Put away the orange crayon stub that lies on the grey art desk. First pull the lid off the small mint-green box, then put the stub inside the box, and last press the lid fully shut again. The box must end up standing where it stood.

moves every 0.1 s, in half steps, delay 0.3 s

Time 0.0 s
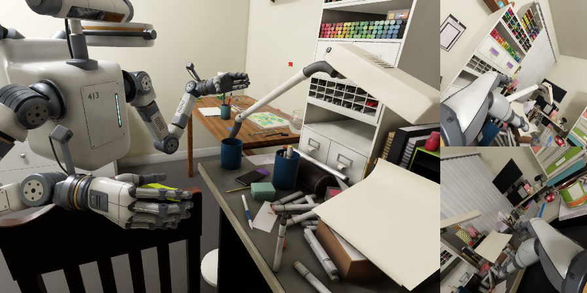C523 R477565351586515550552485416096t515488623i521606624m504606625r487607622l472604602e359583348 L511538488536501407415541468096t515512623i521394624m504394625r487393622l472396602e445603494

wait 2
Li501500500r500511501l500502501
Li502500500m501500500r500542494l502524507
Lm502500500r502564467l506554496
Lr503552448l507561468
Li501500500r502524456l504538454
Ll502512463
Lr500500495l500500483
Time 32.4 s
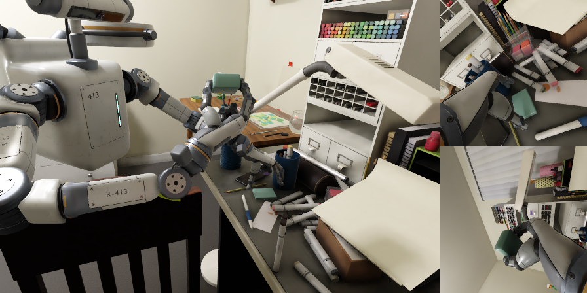C523 R501524383494424564600501509046t515515624i524576625m506577626r490542556l478542551e415562335 L542612438517598494402516487096t515511623i523399626m506399626r490460566l478461559e476581497

L502522498507500519500i501501499m500505500
L504526498507502521500t500494501m500505500
L504526498506502517500i500496498m500505500
L502522500i500492498m500505500
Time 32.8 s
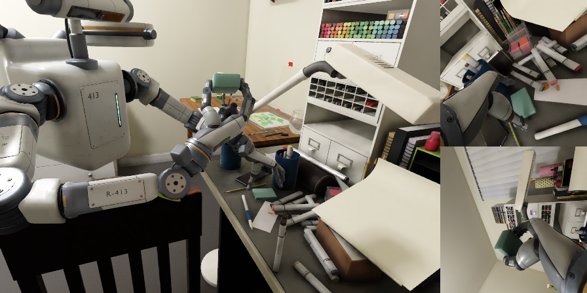C523 R501524383494424564600501509046t515515624i524576625m506577626r490542556l478542551e415562335 L542613437514599495402513487096t515511623i523402627m506396625r490460566l478461559e477580495

L500516500i500491498m500505500
Lt500500499m500505500
Lt500500499m500505500
Lt500498499m500505500
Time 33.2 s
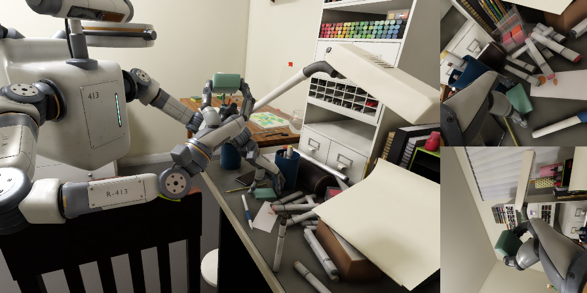C523 R501524383494424564600501509046t515515624i524576625m506577626r490542556l478542551e415562335 L542619437500600500401500488086t515505625i523405627m506403625r490460566l478461559e479580491

Lt500496500m500505500
Lt500495500m500505500
Lt500495500m500505500
Lt500495500m500505500
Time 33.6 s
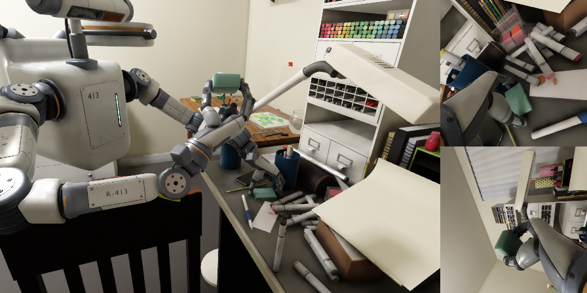C523 R501524383494424564600501509046t515515624i524576625m506577626r490542556l478542551e415562335 L542620437501600500401501488085t515502624i523398626m506407625r490460566l478461559e478580491

Lt500495500m500505501
Lt500491500i500503501m500505500r500500499l501500499
Lt500480499i500509502m500511499r500500497l501500497
Lt501471498i499513503m500516498
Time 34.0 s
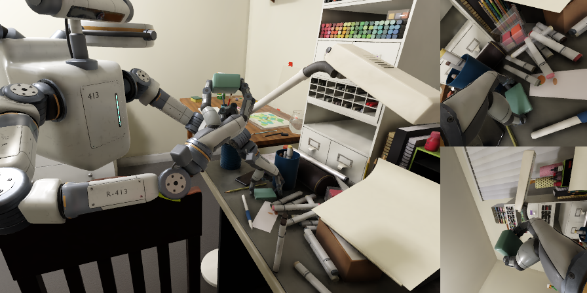C523 R501524383494424564600501509046t515515624i524576625m506577626r490542556l478542551e415562335 L542620437501600500401501488078t515497624i523398626m506410625r490460566l478461559e478580491

Lr500500497
Lt500472497i500508501m500521497r500500497l501499498
Ll501499498
Li500506500r500500497l500499498
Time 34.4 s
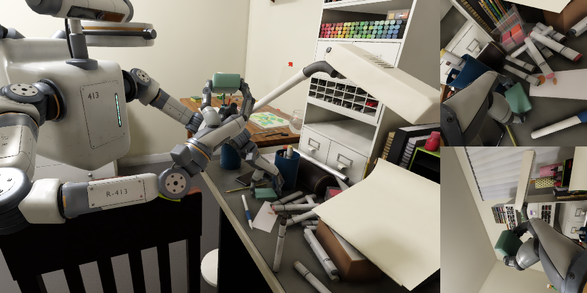C523 R501524383494424564600501509046t515515624i524576625m506577626r490542556l478542551e415562335 L542620437501600500401501488070t516493624i523405627m506410625r490460563l479461557e478580491

Lr500500497l500500498
hold
L498482500498502500500r500499498l500499498
L498456500498506500500
